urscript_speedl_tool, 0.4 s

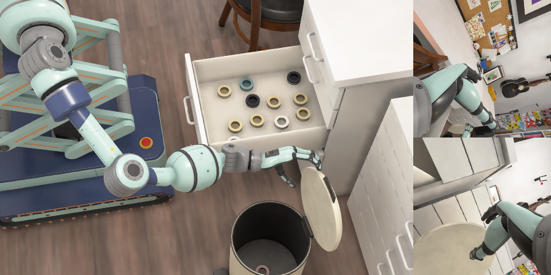R 257 1614 813, 72 57 -39, 69 -61 39, 78, tips 15 0 124, 21 93 126, 4 93 125, -12 94 122. L 17 1200 1331, 43 -16 -89, -89 -25 -39, 96, tips 15 12 123, 21 -106 124, 4 -106 125, -13 -107 122. Camera 1812, -1 87 50, 100 1 0

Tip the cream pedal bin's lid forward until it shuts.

speedl(in_tool([0.010, -0.008, 0.100, 0.01, -0.02, -0.02]), a=5) # right
rq_move(47) # right
set_thumb([0.000, 0.000, 0.000]) # right
set_index([0.000, 0.000, 0.000]) # right
set_middle([0.000, 0.000, 0.000]) # right
set_ring([0.000, 0.000, 0.000]) # right
speedl(in_tool([0.000, 0.000, 0.000, 0.00, 0.00, 0.00]), a=5) # left
rq_move(0) # left
set_thumb([0.000, 0.000, 0.000]) # left
set_index([0.000, 0.000, 0.000]) # left
set_middle([0.000, 0.000, 0.000]) # left
set_ring([0.000, 0.000, 0.000]) # left
